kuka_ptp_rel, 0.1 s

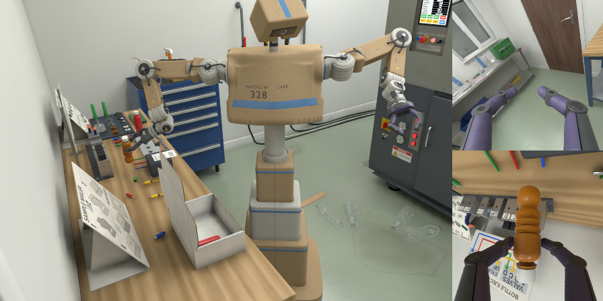R joints 41 100 -107 121 -42 -84 92, 76 -713 146, 8 -89 -45, 95 20 -24, 40, tips 0 -29 146, 0 28 146. L joints 62 127 -113 144 30 -10 132, 311 476 323, 96 -1 -29, -14 -89 -43, 32, tips 0 25 146, 0 -24 147. Torso joints 627. Base. Camera 1524 20 865, -88 -15 -45, -13 99 -7

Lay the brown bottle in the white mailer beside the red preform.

R: PTP_REL {A1 1.14, A2 -1.28, A3 0.61, A4 1.17, A5 1.33, A6 -1.88, A7 -5.63}
R: GRIP(25.5)
L: PTP_REL {A1 -0.07, A2 0.10, A3 0.17, A4 0.06, A5 -0.08, A6 0.00, A7 0.10}
L: GRIP(32.4)
